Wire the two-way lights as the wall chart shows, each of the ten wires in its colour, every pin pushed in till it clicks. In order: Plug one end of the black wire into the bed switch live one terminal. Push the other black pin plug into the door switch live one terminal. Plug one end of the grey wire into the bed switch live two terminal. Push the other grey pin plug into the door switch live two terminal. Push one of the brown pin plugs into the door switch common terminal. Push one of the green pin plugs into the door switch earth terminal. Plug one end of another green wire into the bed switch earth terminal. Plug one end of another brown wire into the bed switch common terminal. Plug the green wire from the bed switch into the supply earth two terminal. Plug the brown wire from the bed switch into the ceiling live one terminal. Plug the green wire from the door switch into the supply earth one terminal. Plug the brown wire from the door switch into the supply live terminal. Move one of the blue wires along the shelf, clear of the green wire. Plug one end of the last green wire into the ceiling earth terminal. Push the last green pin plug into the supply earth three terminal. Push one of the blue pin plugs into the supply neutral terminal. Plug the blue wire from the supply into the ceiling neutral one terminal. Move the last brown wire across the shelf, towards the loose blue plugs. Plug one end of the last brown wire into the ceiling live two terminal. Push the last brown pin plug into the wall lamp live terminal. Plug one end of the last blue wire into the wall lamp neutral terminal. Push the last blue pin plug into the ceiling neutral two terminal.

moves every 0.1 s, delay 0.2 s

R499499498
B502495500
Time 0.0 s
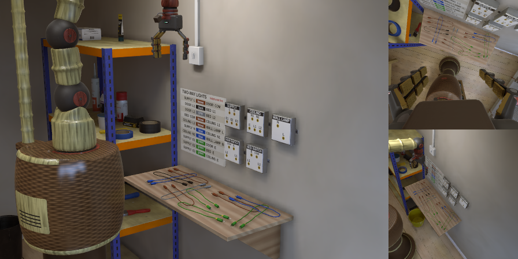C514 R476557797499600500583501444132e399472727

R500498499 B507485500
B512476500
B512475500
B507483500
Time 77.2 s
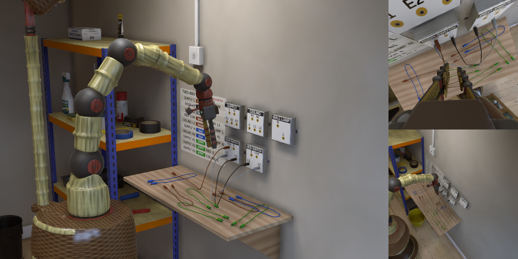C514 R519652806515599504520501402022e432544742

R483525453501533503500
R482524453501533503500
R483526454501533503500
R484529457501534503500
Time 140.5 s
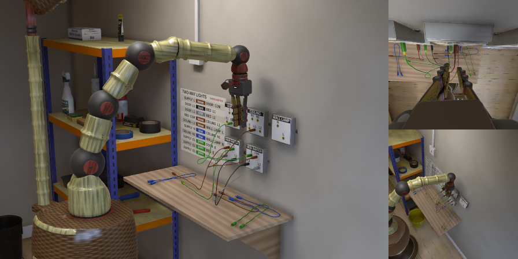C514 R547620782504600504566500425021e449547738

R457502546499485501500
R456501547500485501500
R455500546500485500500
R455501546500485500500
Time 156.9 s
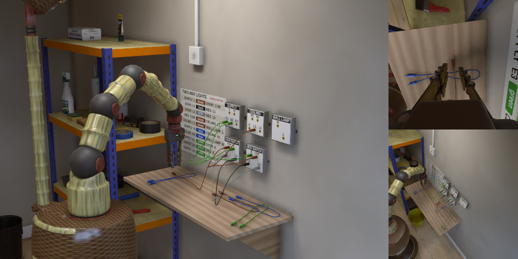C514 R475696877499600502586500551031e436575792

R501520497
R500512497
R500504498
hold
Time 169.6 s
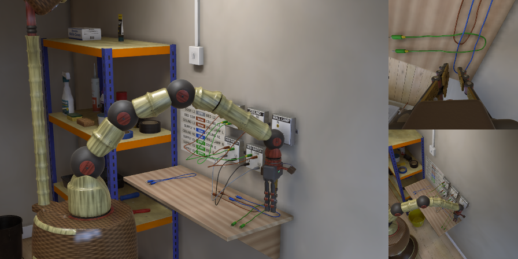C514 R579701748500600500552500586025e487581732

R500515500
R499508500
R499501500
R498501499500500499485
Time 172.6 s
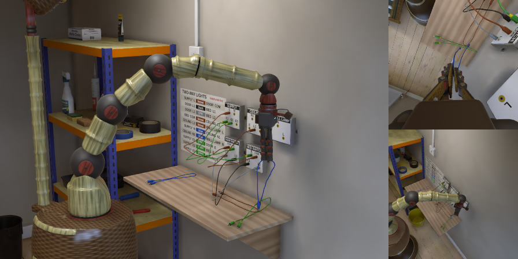C514 R571641738501600500539500592003e467557725

R495454498500497500500
R496465498500498500500
R497477498
R498489499500499500500
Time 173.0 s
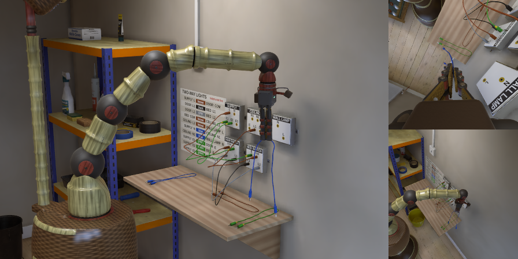C514 R570622737500600500535500594003e465554724

hold
hold
hold
hold
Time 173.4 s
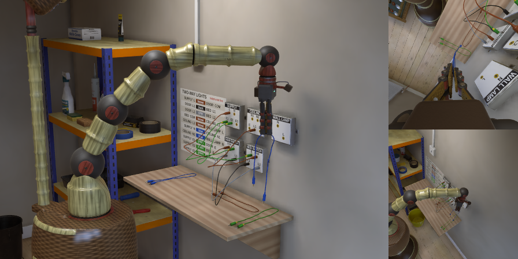C514 R570618737500600500534500594003e465553724

R497498499
hold
hold
hold
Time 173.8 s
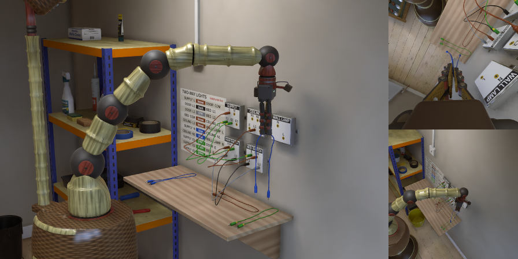C514 R569618736500600500534500594003e464553724

hold
hold
hold
hold
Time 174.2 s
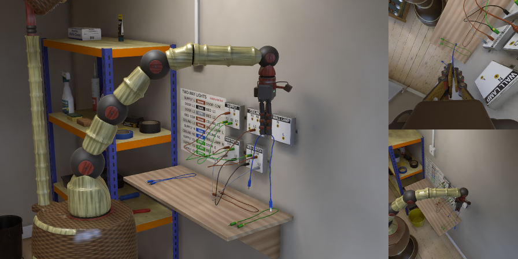C514 R569618736500600500534500594003e464553724

hold
hold
hold
hold
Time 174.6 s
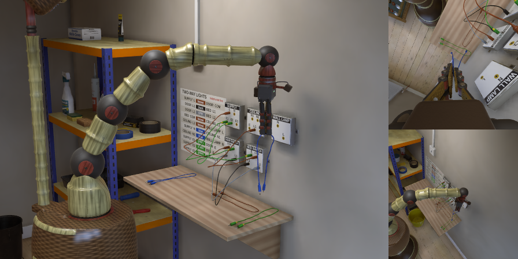C514 R569618736500600500534500594003e464553724

hold
hold
hold
hold
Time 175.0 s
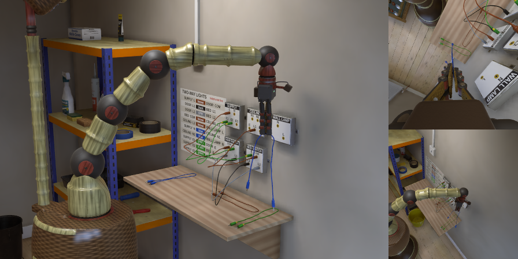C514 R569618736500600500534500594003e464553724

hold
hold
hold
hold
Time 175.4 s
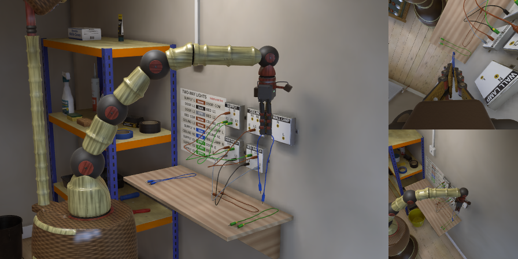C514 R569618736500600500534500594003e464553724

hold
hold
hold
hold
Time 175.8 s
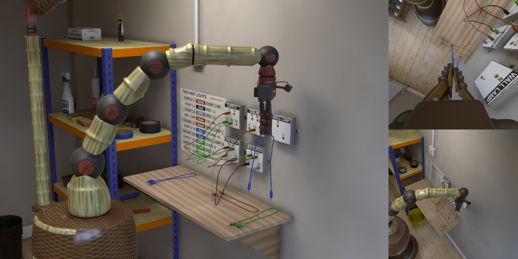C514 R569618736500600500534500594003e464553724

hold
hold
hold
hold
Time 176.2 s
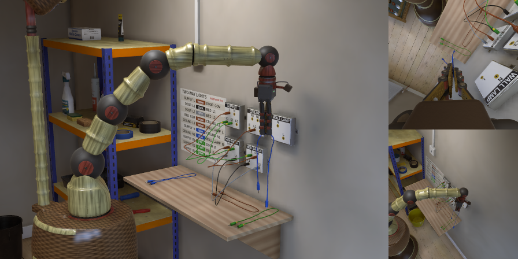C514 R569618736500600500534500594003e464553724

hold
hold
hold
hold
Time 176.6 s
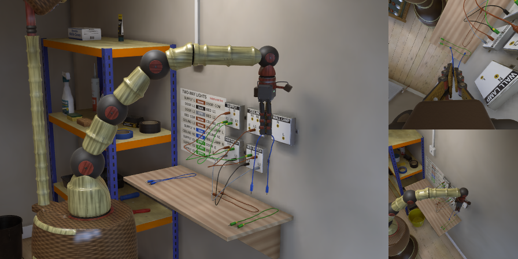C514 R569618736500600500534500594003e464553724

hold
hold
hold
hold
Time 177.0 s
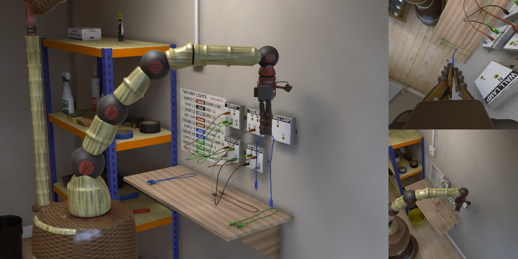C514 R569618736500600500534500594003e464553724

hold
hold
hold
hold
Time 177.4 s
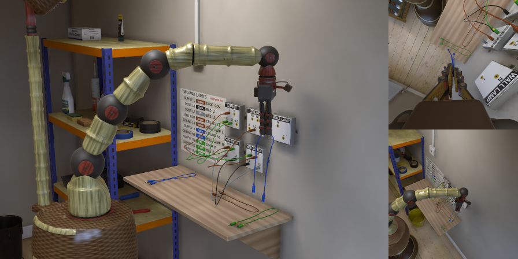C514 R569618736500600500534500594003e464553724

hold
hold
hold
hold
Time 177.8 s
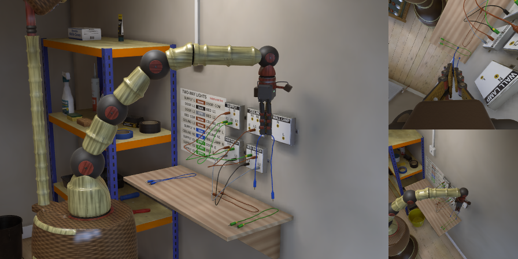C514 R569618736500600500534500594003e464553724

hold
hold
hold
hold
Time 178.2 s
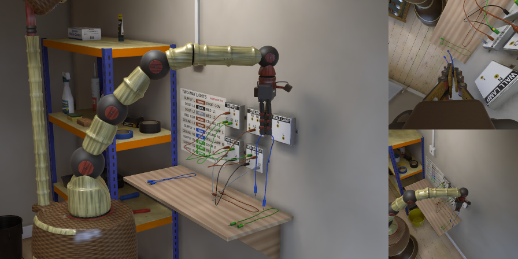C514 R569618736500600500534500594003e464553724

hold
hold
hold
hold
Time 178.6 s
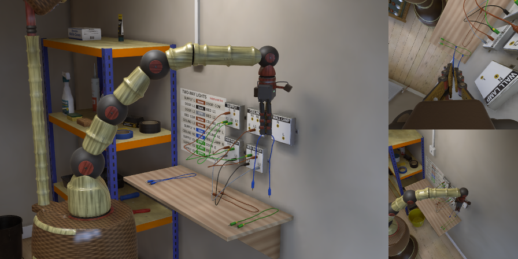C514 R569618736500600500534500594003e464553724

hold
hold
hold
hold
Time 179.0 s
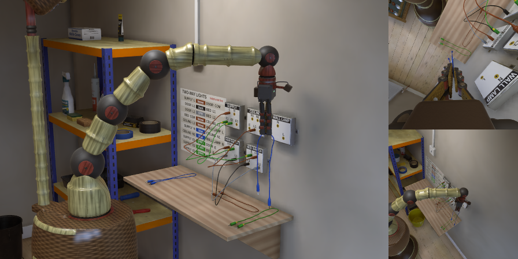C514 R569618736500600500534500594003e464553724

hold
hold
hold
hold
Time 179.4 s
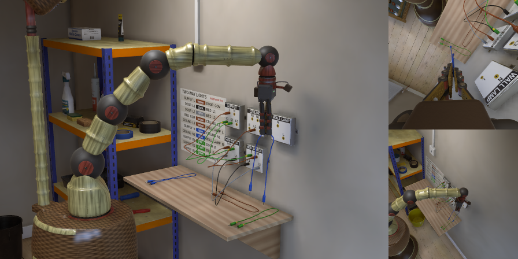C514 R569618736500600500534500594003e464553724

hold
hold
hold
hold
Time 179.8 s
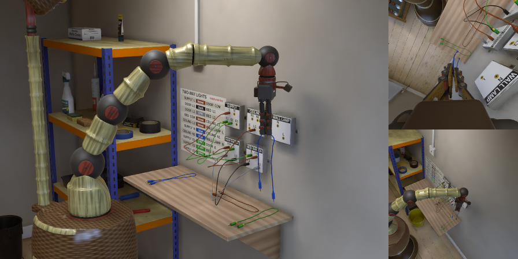C514 R569618736500600500534500594003e464553724

hold
hold
hold
hold
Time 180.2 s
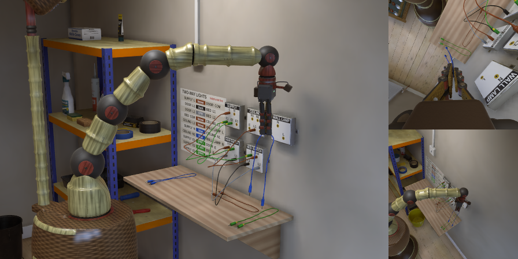C514 R569618736500600500534500594003e464553724

hold
hold
hold
hold
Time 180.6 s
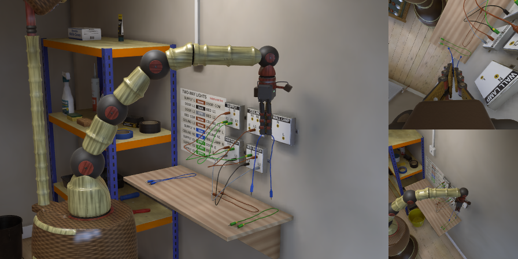C514 R569618736500600500534500594003e464553724

hold
hold
hold
hold
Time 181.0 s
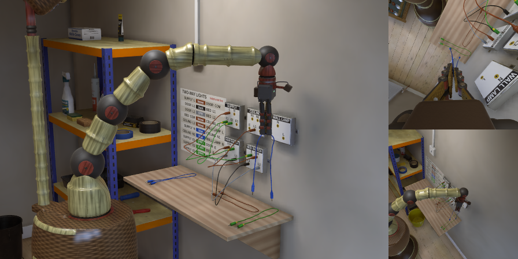C514 R569618736500600500534500594003e464553724

hold
hold
hold
hold
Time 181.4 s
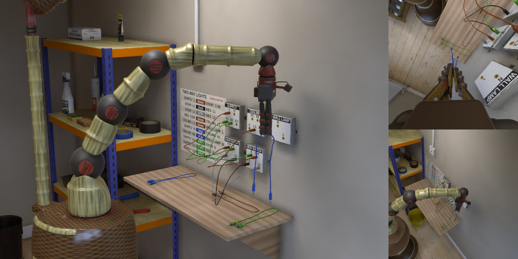C514 R569618736500600500534500594003e464553724

hold
hold
hold
hold
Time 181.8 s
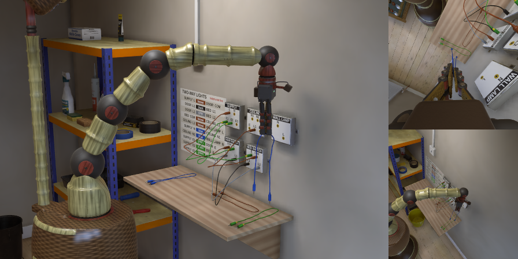C514 R569618736500600500534500594003e464553724

hold
hold
hold
hold
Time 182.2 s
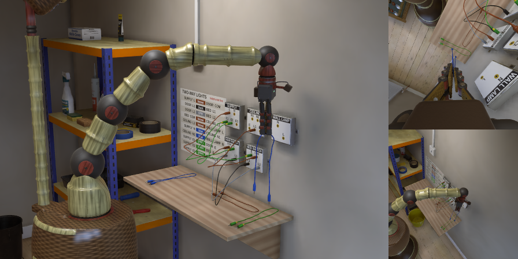C514 R569618736500600500534500594003e464553724

hold
hold
hold
hold
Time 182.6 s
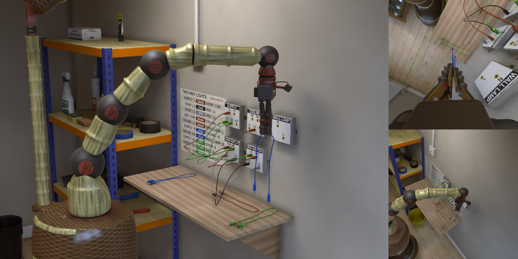C514 R569618736500600500534500594003e464553724

hold
hold
hold
hold
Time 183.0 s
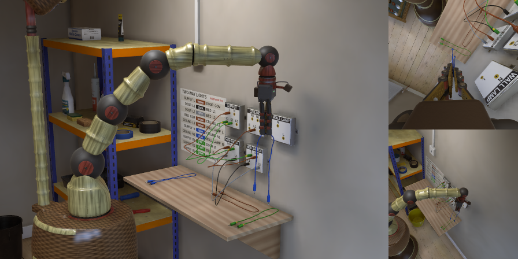C514 R569618736500600500534500594003e464553724

hold
hold
hold
hold
hold
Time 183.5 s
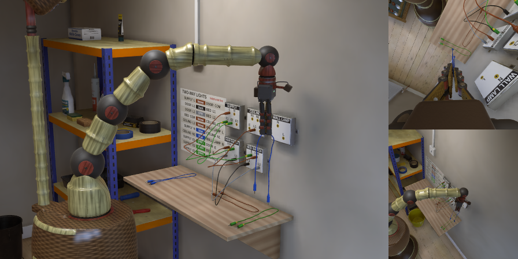C514 R569618736500600500534500594003e464553724

hold
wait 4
R496499499
R492499500500499500500
R486499500500498500500
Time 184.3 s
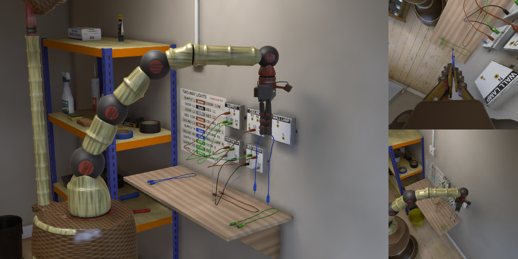C514 R569618736500600500534500594003e464553724

R480498501500497500500
R473499501500496500500
R468500501500495500500
R463501501500494500500
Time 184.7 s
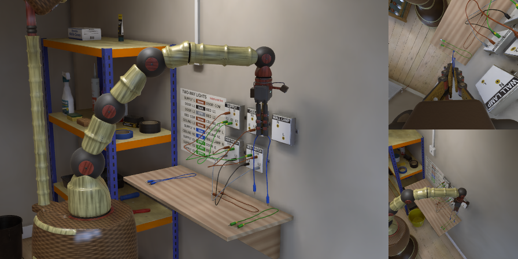C514 R565619737500600500532500595003e459550724

R461500501500493500500
R460501501500493501500
R460501501500494501500
R463501501500494501500
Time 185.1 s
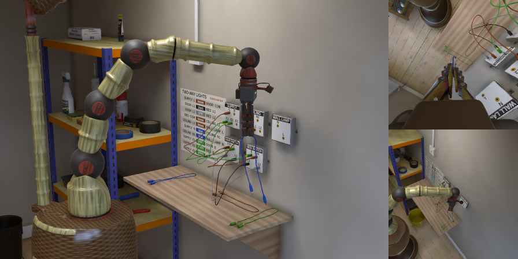C514 R550620737501600500523500597003e445543723

R466501501500495501500
R471507501500495501500
R477515502500496501500
R484523502
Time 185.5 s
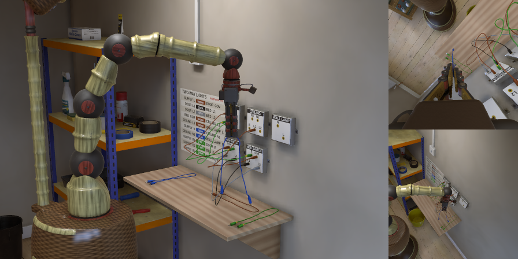C514 R535621738500600500515500599003e431538721

R487529504500499500500
R486532508
R482531514
R476529521
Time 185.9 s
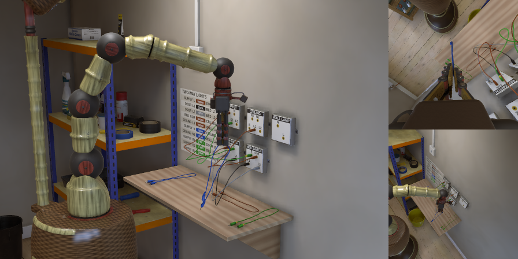C514 R527631739499600500511500599003e427538721

R471527526
R470525527
R470526527
R471528527
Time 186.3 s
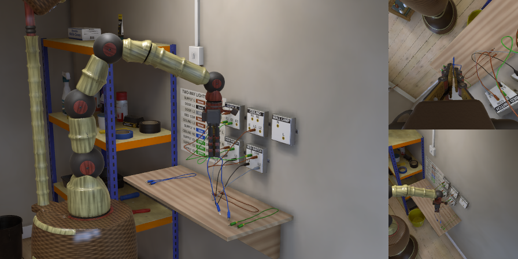C514 R518644747500600499511501599003e423538722

R471530528
R472533528
R472535528
R473537527e508503512
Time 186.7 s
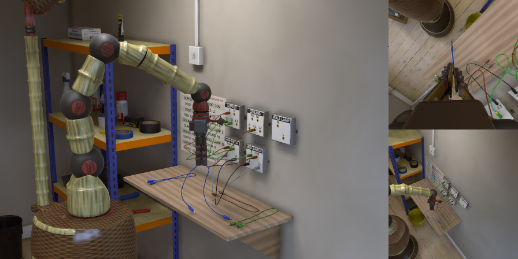C514 R506657759500600499511501599003e420539724

R473538527e510505514
R475540527502499500500e512508517
R476542525e515511520
R479543524e517512523
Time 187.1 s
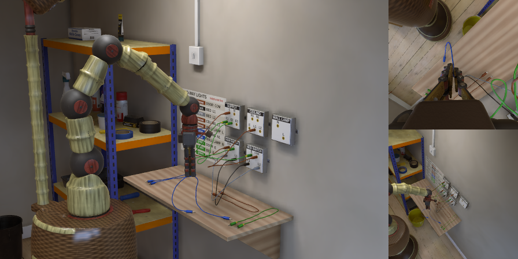C514 R495673771500600499511501599003e422540729

R480544523e519515526
R482543521e520517527
R485539519e519516526
R489529514
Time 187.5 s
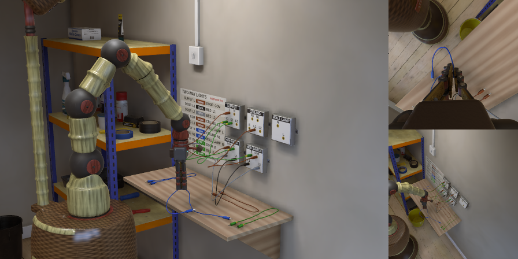C514 R485692781500600499510501599003e429546738

R493518508
R497507503
hold
hold
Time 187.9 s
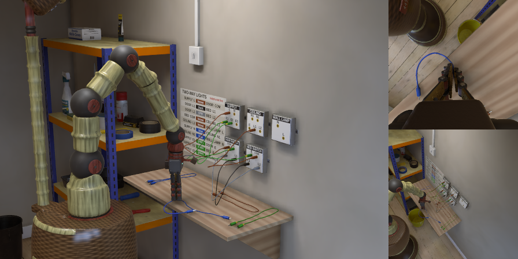C514 R480706788500600500510500599003e434551747

hold
hold
R501499499
R502499499
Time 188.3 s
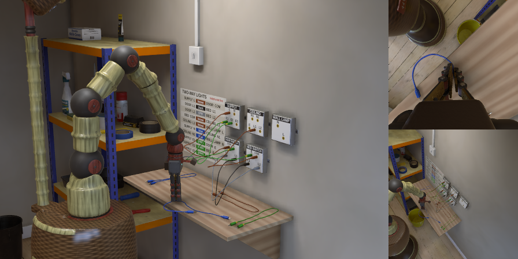C514 R480706788500600500510500599003e434551747

hold
hold
hold
R502498504501499497500
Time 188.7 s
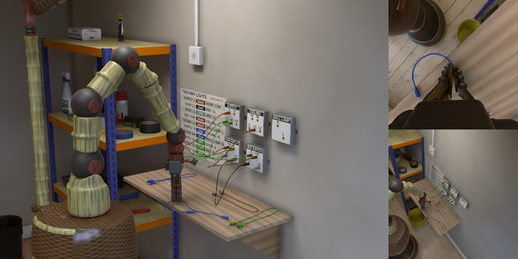C514 R481706788500600500510500599003e435551747

R506497509503497495500
R509497513504494493500
R511497516505493491500
R511496517506494490500
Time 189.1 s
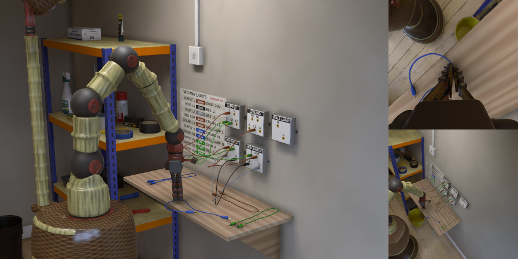C514 R483706791505600503507497600003e434551747

R511496516506494490500
R510496514506495492500
R508497511505496494500
R504498505503498496500
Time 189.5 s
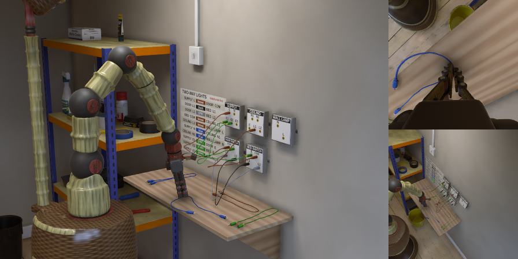C514 R487705798518598511497489599003e432551748

R501498501
hold
hold
R500499500501505501500
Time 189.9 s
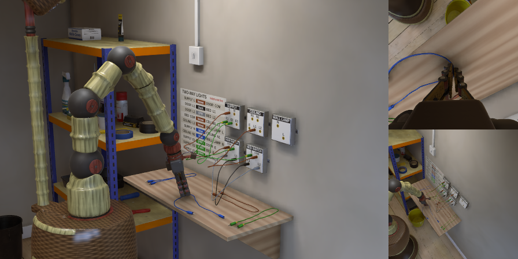C514 R489705800522596515494486599003e431552747

R501499502501512503500
R503499504503521505500
R504498505504528506500
R504499505505532507500
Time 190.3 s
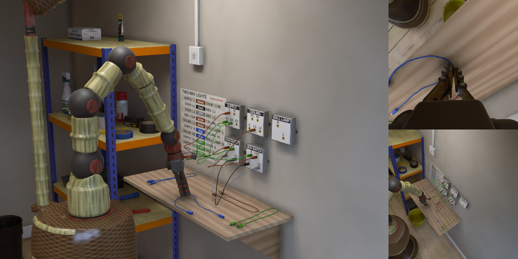C514 R489705801521597514506485599003e432552748

R504498506506533506500
R505498506507533505500
R505498506508533504500
R504499506508533503500
